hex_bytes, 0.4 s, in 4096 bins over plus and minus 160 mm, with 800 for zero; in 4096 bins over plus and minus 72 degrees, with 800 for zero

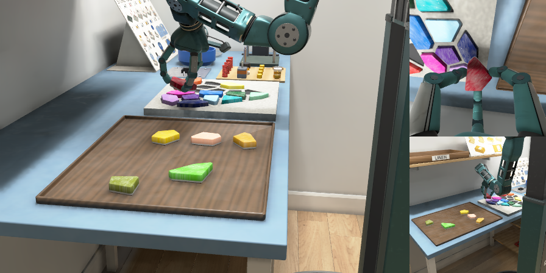R -62 303 1344, -23 97 13, -59 -3 -81, 48, tips 0 -31 152, 28 16 152, -28 16 152. Base. Camera 395, 0 32 95, 100 0 0

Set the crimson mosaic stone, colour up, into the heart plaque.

4F75A583F71B65ABE2C68800800800800800800800800800800800800
